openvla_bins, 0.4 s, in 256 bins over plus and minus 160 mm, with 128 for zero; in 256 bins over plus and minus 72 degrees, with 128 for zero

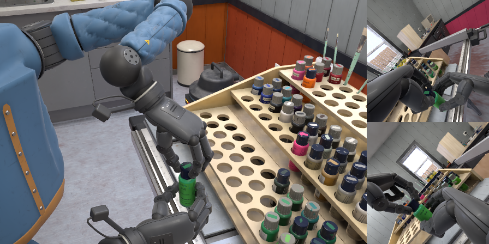R 7 133 700, 26 -52 81, 97 10 -24, 26, tips 17 25 123, 25 68 124, 6 67 125, -14 66 121. L 4 86 673, 11 84 53, -92 -11 37, 16, tips 17 -31 123, 25 -63 124, 6 -63 124, -14 -43 56. Camera 1510, 0 -84 -54

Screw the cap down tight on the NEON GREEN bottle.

129 129 128 129 116 121 28 128 128 128 128 128 128 128 128 128 128 128 128 128 128 128 128 160 149 2 128 128 128 128 128 128 128 128 128 128 128 128
